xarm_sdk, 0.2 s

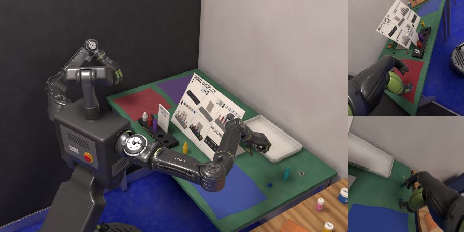R 475 -540 162, 11 -9 -99, 77 -62 15, 46, tips 14 17 124, 24 78 126, 7 77 126, -10 41 66, -21 39 60. L 485 339 208, -2 0 -100, -39 92 1, 36, tips 14 -22 124, 21 -72 125, 4 -73 125, -10 -38 59, -21 -38 54. Base. Camera -847 -1016 1347, 66 47 -59, 58 -81 1
right.set_servo_cartesian([475.4, -540.3, 161.7, 171.6, 0.2, 51.3])
right.set_gripper_position(405)
right.move_thumb(14.5, 16.8, 124.3)
right.move_index(23.8, 77.6, 125.5)
right.move_middle(6.6, 77.5, 125.5)
right.move_ring(-9.6, 40.6, 65.5)
right.move_little(-21.0, 38.8, 59.9)
left.set_servo_cartesian([484.5, 339.1, 207.5, 179.7, -0.8, -156.8])
left.set_gripper_position(318)
left.move_thumb(14.0, -21.6, 123.9)
left.move_index(21.1, -72.4, 125.2)
left.move_middle(4.1, -72.8, 125.0)
left.move_ring(-9.5, -37.6, 59.3)
left.move_little(-21.0, -37.7, 54.5)
base.move(0.0, 0.0, 0.0)

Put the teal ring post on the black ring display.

right.set_servo_cartesian([492.8, -582.3, 158.2, 171.0, -0.1, 49.8])
right.set_gripper_position(401)
right.move_thumb(14.6, 16.6, 124.3)
right.move_middle(6.5, 76.9, 125.4)
right.move_little(-20.8, 38.8, 59.9)
left.set_servo_cartesian([484.6, 339.0, 207.5, 179.7, -0.9, -156.9])
left.set_gripper_position(314)
left.move_thumb(14.0, -21.0, 123.7)
left.move_index(20.7, -72.0, 125.1)
left.move_ring(-9.7, -37.9, 59.0)
left.move_little(-20.5, -37.6, 54.6)
base.move(0.0, 0.1, 0.0)
